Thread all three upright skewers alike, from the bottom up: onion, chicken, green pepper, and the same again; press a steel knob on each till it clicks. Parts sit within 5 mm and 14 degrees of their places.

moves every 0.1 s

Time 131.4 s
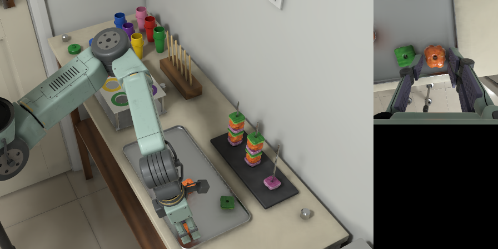C544 R499751421523597508531500405044e456679501

hold
R500501500
hold
hold
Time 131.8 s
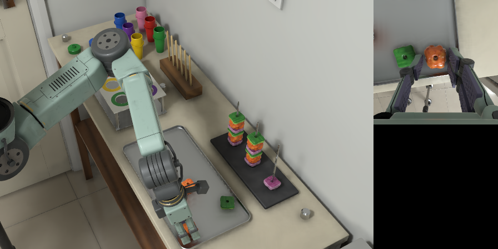C544 R499752421523597507531500405044e455680502

R500500499500500500488
hold
R500500500
hold
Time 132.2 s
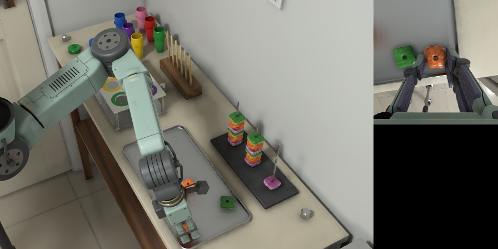C544 R499752421523597507531500405034e456680501

R500496501
R503480502e497494500
R508464504500499500500e495488500
R519460511501497500500e494486501
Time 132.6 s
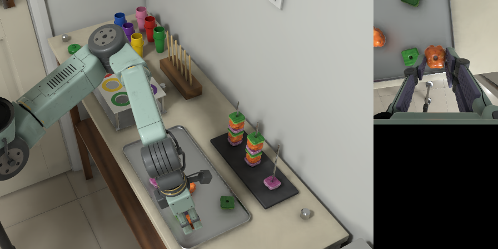C544 R501741423523597507532500405034e454677502

R531464519501496500500
R538469524500496500500
R541471525500496500500
R541472525500496500500
